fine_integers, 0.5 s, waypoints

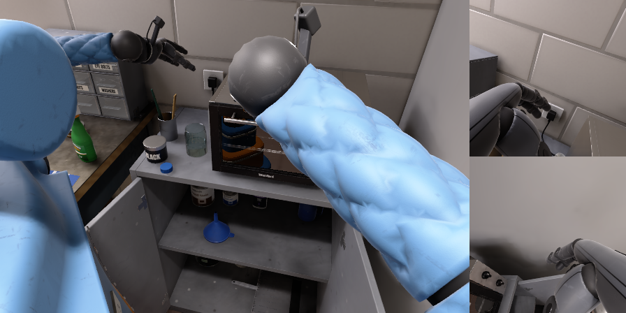R 475 -65 1304, 41 63 -66, 58 -74 -34, 96, tips 17 -13 122, 29 106 124, 6 107 125, -18 107 121. L 517 548 1229, 81 -10 -58, -15 -99 -5, 84, tips 17 3 124, 28 -97 125, 6 -97 125, -17 -97 121. Camera 154 -334 1574, 41 69 -60, 86 -52 0
47463,-6496,130445,-23655,-6275,-8258,9600,1682,-1267,12194,2905,10594,12350,560,10698,12462,-1797,10677,12109,51704,54750,122883,27594,-2476,14185,8370,1693,325,12350,2813,-9663,12482,560,-9726,12481,-1709,-9705,12099

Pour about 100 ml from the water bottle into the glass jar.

47490,-6459,130446,-23645,-6274,-8268,9600,1682,-1267,12195,2905,10594,12350,560,10697,12462,-1797,10676,12109,59382,57431,114992,26359,-3880,14160,8425,1702,369,12342,2795,-9685,12423,560,-9758,12476,-1752,-9681,12102
